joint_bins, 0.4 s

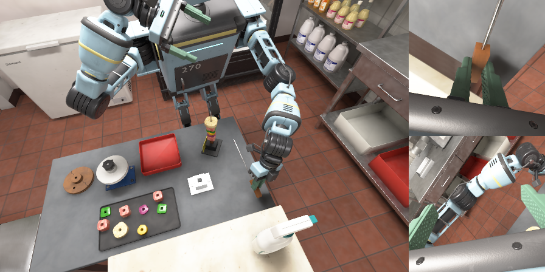R joints 114 39 -30 124 -84 83 57, 383 -92 540, 44 78 -45, 67 -61 -41, 110. L joints 100 2 -75 42 -103 69 -137, 678 1 84, 19 -30 -93, -8 94 -32, 15. Torso joints 434. Base. Camera 887 -255 824, -56 17 -81, 36 93 -5

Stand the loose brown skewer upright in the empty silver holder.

128 128 128 128 128 128 128 255 135 106 133 99 141 157 167 0 128 128 128 128
